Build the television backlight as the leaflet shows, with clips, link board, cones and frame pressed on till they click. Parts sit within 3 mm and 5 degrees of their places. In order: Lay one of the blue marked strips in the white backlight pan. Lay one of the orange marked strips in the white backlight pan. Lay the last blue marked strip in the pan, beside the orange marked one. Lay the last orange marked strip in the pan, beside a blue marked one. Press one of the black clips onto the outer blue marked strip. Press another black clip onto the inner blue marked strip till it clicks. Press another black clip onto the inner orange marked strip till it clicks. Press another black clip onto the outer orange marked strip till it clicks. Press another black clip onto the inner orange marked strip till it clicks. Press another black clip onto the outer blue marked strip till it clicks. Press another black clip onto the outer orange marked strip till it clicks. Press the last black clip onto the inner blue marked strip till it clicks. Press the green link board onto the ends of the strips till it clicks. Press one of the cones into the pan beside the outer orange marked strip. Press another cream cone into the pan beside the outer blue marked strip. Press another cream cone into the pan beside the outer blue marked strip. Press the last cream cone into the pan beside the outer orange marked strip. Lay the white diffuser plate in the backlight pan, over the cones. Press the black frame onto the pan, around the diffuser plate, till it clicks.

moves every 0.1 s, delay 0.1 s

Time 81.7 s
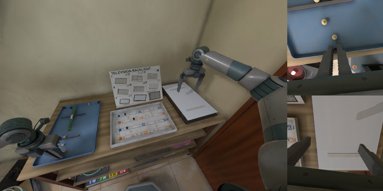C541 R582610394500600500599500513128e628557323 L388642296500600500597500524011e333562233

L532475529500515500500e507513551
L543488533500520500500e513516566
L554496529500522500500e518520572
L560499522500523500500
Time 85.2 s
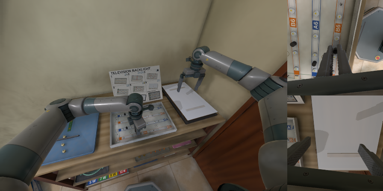C541 R582610393500600500599500513128e628557323 L490645328499600500548500413011e406585323

L500514499
L500512499
L499512499
L499514499
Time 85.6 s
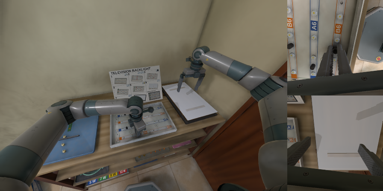C541 R582610394500600500599500513128e628557323 L490648328499600501549501413011e406587323

L499515499
L499514499
L499510499
L499505499
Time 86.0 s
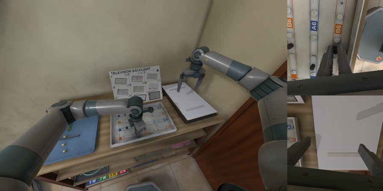C541 R582611394500600500599500513128e628557324 L490648329499600500549501413011e406587323

L499501499
L499497499
L499496499
hold
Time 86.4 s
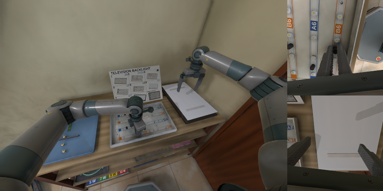C541 R582610394500600500599500513128e628557323 L490648328500600500549500413011e406587322

hold
hold
hold
L500496499500500500511
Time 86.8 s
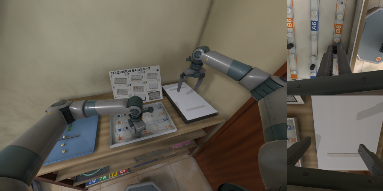C541 R582610393500600500599500513128e628556323 L490648328500600500549500413011e406587322

hold
L499497498
L499500498
L499498499
L499485499
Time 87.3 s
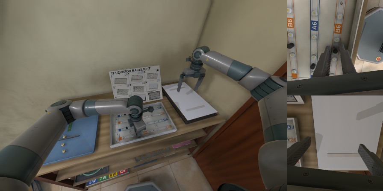C541 R582610393500600500599500513128e628557323 L490647328500600500549500413022e406587322

L496471500
L481465506500496500500
L464469513500492500500
L448480519500489500500
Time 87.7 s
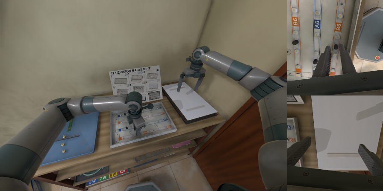C541 R582610393500600500599500513128e628557323 L488639329500600500549501413022e404582323

L441490522500488500500
L438497523500487500500
L438499524500487500500
L438499524500487500500
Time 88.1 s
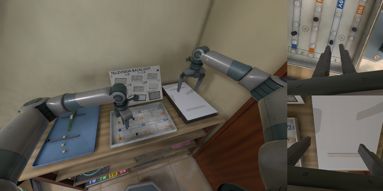C541 R582610393500600500599500513128e628557323 L467634337500600500563500422022e383577314

L437499523500487500500e460491473
L437500523500487500500e463491473
L437499524500487500500e467491474
L437499524500487500500e471493475
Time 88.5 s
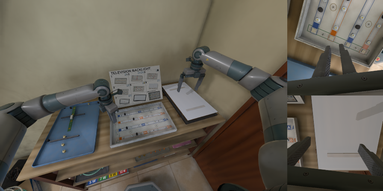C541 R582610393500600500599500513128e628557323 L445634346500600500575499433022e369574304

L437499524501486501500e475494477
L437499524501487501500e477493478
L438499524501487501500
L438499524501487500500
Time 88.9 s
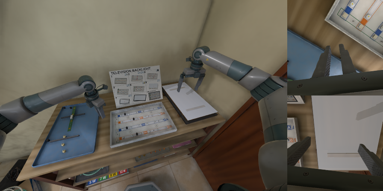C541 R582610393500600500599500513128e628557323 L423634355500600500584500446022e360572296

L438499523501487500500
L437499523501487501500
L437499524500487501500
L438499524500486501500
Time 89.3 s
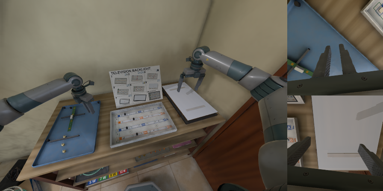C541 R582610393500600500599500513128e628557323 L404634363501600500591499459022e356571292

L438499524501486501500
L438499524501487501500
L438499524501487501500e505493509
L439499524501487501500
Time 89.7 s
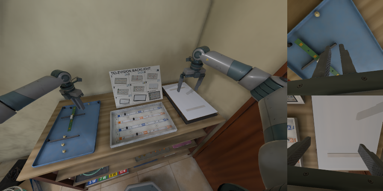C541 R582610393500600500599500513128e628557323 L379634373500600499597499476022e356569291

L439499524501487501500
L441500523501487501500
L445503521501488501500
L460512515501491501500
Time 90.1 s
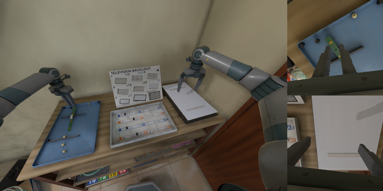C541 R582610393500600500599500513128e628557323 L361634381501600500599499490022e359567295

L476518510
L490516504500498501500
hold
L500502499
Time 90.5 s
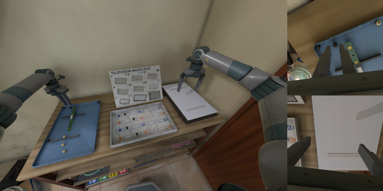C541 R582610393500600500599500513128e628557323 L349640385501600500600499498022e365568301

hold
hold
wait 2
L502499499
hold
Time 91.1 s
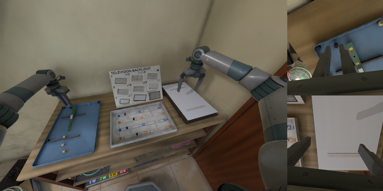C541 R582610393500600500599500513128e628557323 L349640385500600500600500498022e364568301

L502499499
hold
hold
hold
L501506498
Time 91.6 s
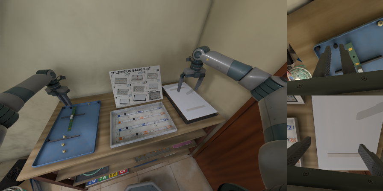C541 R582610393500600500599500513128e628557323 L350640386500600500600500498022e365569301

L502514497
L502520497
L501520498
L500513498
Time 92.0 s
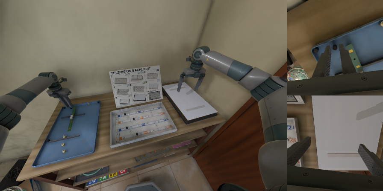C541 R582610393500600500599500513128e628557323 L350646385500600500600500498022e365572301

L500506498
hold
hold
L501499499501500500478
hold
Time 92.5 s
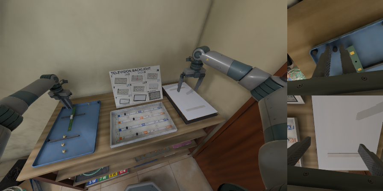C541 R582610393500600500599500513128e628557323 L350648385500600500600500498022e365573301

hold
hold
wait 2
L500483498
L503469498e497483502
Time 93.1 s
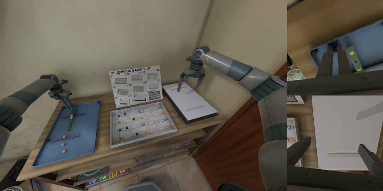C541 R582610393500600500599500513128e628557323 L350648385500600500600500498012e365572301

L517459497500502500500
L535463494499504500500
L551475492499506500500
L560488491499507500500
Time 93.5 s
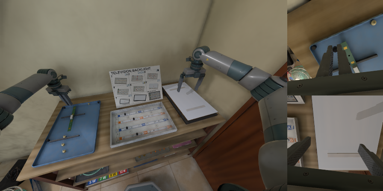C541 R582610393500600500599500513128e628557323 L357636384499600500600501495012e361567298

L565496490500508499500
L567499490500508499500
L568500490500508499500e508505508
L568500490499508499500
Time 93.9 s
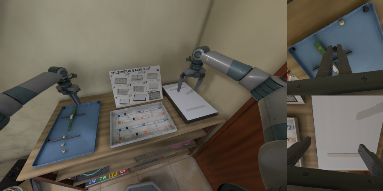C541 R582610393500600500599500513128e628557323 L376634382499600500599501487012e360568297

L567500490499508499500
L567500490500508499500
L567500490500507499500
L567499491500507499500
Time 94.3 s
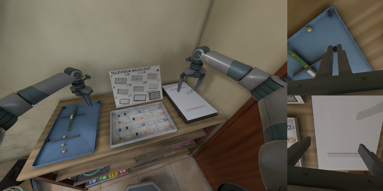C541 R582610393500600500599500513128e628557323 L403634378499600500597501477012e365571302

L566499490500508499500e525502523
L566499490500508500500e527502523
L566499490500508500500
L566499490500508500500
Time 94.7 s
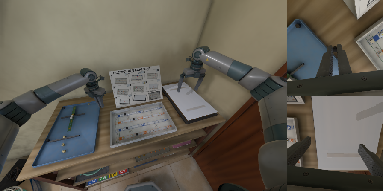C541 R582610393500600500599500513128e628557323 L426634375499600500595501468012e374572309

L566499491499508499500
L566499491500508499500
L566499491500508499500
L566499490500508500500e543503523
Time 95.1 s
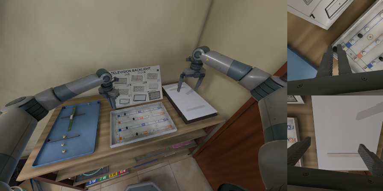C541 R582610393500600500599500513128e628557323 L447634372500600500592500460012e383574315

L566499490500508500500e546501523
L566499490500507499500e547501521
L566499490500507499500
L566499490500508499500
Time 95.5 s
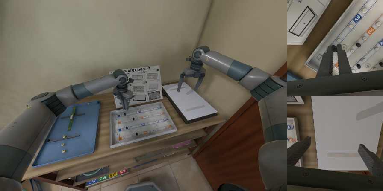C541 R582610393500600500599500513128e628556323 L473634368500600500587500450012e403574325

L565499490500508500500
L565500490501508500500
L561502491501507500500
L555506492501507499500
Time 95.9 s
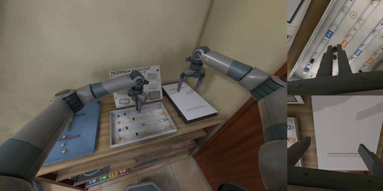C541 R582610393500600500599500513128e628557323 L496635365499600500582500442012e422575330

L539514494500505499500
L523520496
L509517497
L502509498
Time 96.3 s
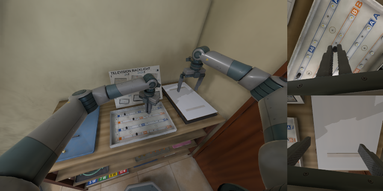C541 R582610393500600500599500513128e627557323 L510640363500600500578500438012e431578330

hold
hold
hold
hold
hold
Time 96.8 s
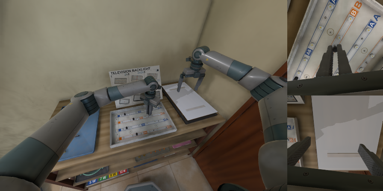C541 R582610393500600500599500513128e628557323 L510641363500600500578500438012e432579330

L498498499
L497498499
Le500496501
hold
hold
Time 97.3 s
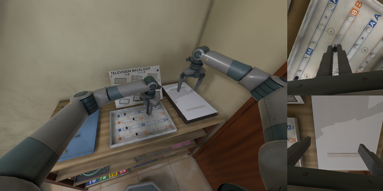C541 R582610393500600500599500513128e628557323 L510641363500600500578500438012e431579330

hold
L499506499
L499512499
L500516499
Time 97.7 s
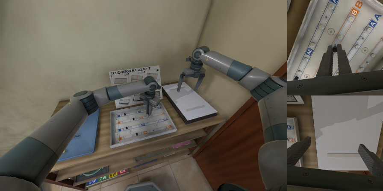C541 R582610393500600500599500513128e628557323 L509643363500600500578500438012e431579330

L500515499
L500513499
L499512499
L499511499
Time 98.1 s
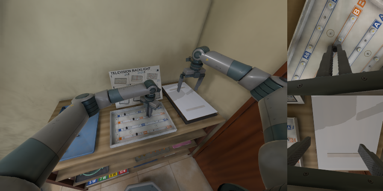C541 R582610393500600500599500513128e628557323 L510648363500600500578500438012e432582329

L499514499
hold
hold
L499510499
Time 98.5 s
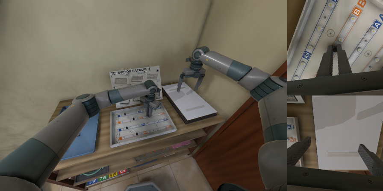C541 R582610394500600500599500513128e628557324 L510648365500600500578500438012e432582330

L499506498
L499502498
L499498498
L499497498
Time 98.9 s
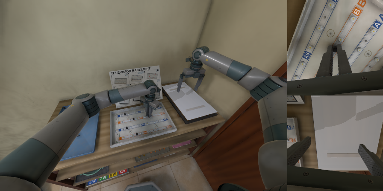C541 R582611394500600500599500513128e627557323 L510648363500600500578500438012e432582329

hold
hold
hold
L499497499500500500510
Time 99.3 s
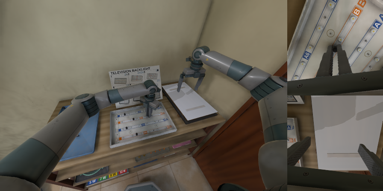C541 R582610393500600500599500513128e628556322 L510648363500600500578500438012e431582329

hold
L499495499
L499484499
L496471498
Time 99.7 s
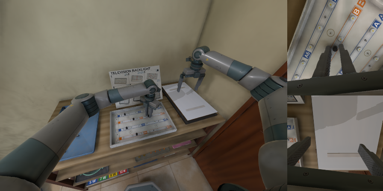C541 R582610393500600500599500513128e628557323 L509647363500600500578500438022e431581329

L481465494501502499500
L463469488502505499500
L448479484502506498500e442492492
L440490482502507498500e437496487
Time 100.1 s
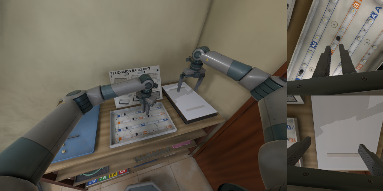C541 R582610393500600500599500513128e627557323 L499635361501600502576501434022e419576329

L436497481501507498500
L436499480501508498500
L436500480502508498500
L436500480502508498500
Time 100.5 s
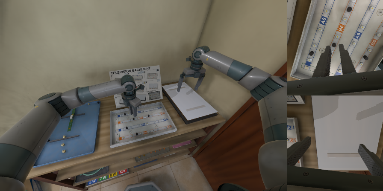C541 R582610393500600500599500513128e628556323 L480634355504600504570500429022e401576324

L436500480502508498500
L436499480501507498500
L437499481501507498500
L436499481501507498500
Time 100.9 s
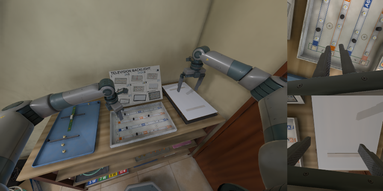C541 R582610393500600500599500513128e628557323 L455634348508599506562500422022e373576308

L437499481502508498500e446492450
L436499480502508498500
L437499480502508498500
L437499480501507498500
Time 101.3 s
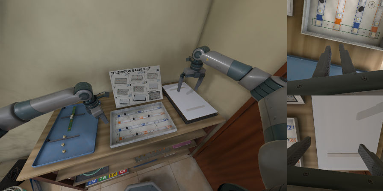C541 R582610393500600500599500513128e628557323 L436634343511599508555500417022e359574294

L437499480501507497500
L437499481501507497500
L437499481502508497500
L437499481502508498500
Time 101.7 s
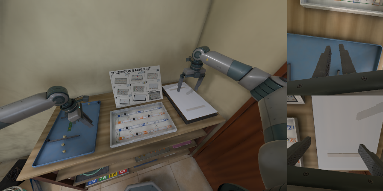C541 R582610394500600500599500513128e628557323 L413634336515598508548500412022e344571273

L437499480502508498500
L437499480501507498500
L437499480501507497500
L437499481501507497500
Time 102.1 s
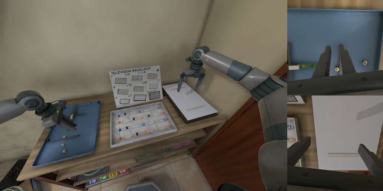C541 R582610394500600500599500513128e628557323 L388634329520598508538500408022e335565248

L437499480501508497500
L438499481502508498500
L439499481501508498500
L443502481501507498500
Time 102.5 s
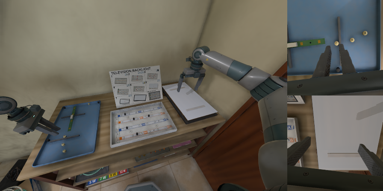C541 R582610394500600500599500513128e628557323 L369634324524597508530500405022e333561237

L456509485501505498500
L472516490501503499500
L486514495
L495508498
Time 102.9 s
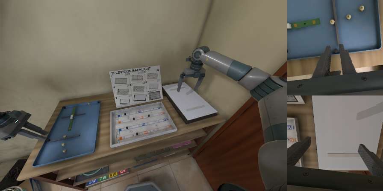C541 R582610394500600500599500513128e628557323 L354638319527596507525500403022e333559230

hold
hold
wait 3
L503498500
hold
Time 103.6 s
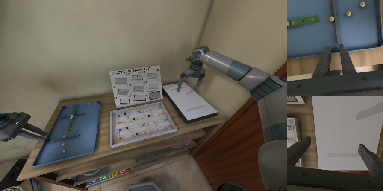C541 R582610394500600500599500513128e628557323 L353639319527596507525500403022e332559230

hold
L501499500
hold
hold
L504489506500500501500
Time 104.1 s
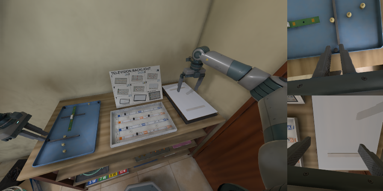C541 R582610394500600500599500513128e628557323 L354639319527596507525500403022e332559230

L510481515499500502500e501502519
L519482530499500503500e503507535
L526491542499501504500e506511549
L531497550499500505500
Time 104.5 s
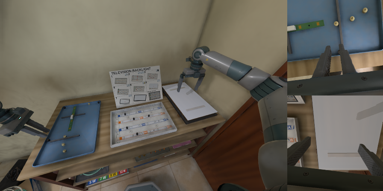C541 R582610394500600500599500513128e628557324 L357635324525597506525500403022e333560235

L533499552499500505500
L533499552499500506500
L533499552499500506500
L532499553499500506500
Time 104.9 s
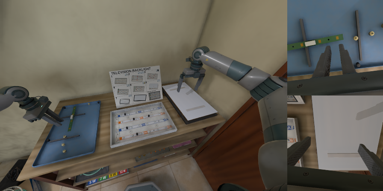C541 R582610394500600500599500513128e628557323 L369635344518598504524500403022e339566261

L532499553499500505500
L533499553499500505500e531505561
L533499552499500505500e535500562
L532499552499500506500
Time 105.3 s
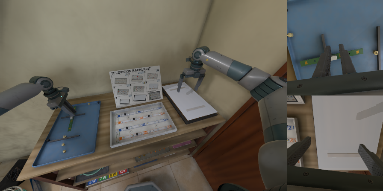C541 R582610394500600500599500513128e628557323 L379635361513599503524499403022e346569277

L532498552500500506500
L532499552500500506500
L532499552500500506500
L531501550499500505500
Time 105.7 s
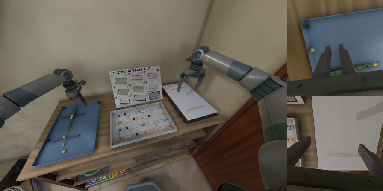C541 R582610393500600500599500513128e628557323 L391634379507600501524499403022e360568297

L529504546500500505500
L521511534500500504500
L512517520
L504515509
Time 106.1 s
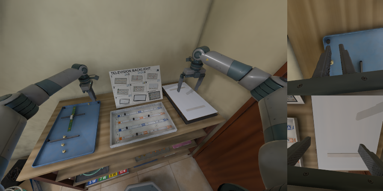C541 R582610393500600500599500513128e628557322 L401636396501600499524499403022e378568313

hold
hold
hold
hold
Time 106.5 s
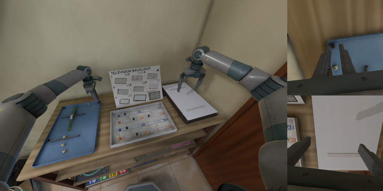C541 R582610393500600500599500513128e628557322 L402640399500600500524500403022e382569315

hold
hold
L499499497
hold
hold
